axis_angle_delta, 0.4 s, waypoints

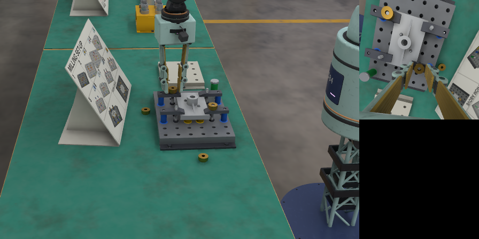R 725 40 98, 0 0 -100, 99 15 0, 37. Camera 902 1644 904, -11 -86 -50, -99 11 3

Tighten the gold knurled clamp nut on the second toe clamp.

position: 0.0 0.0 0.0; rotation: 0.00 0.00 1.00 37.3
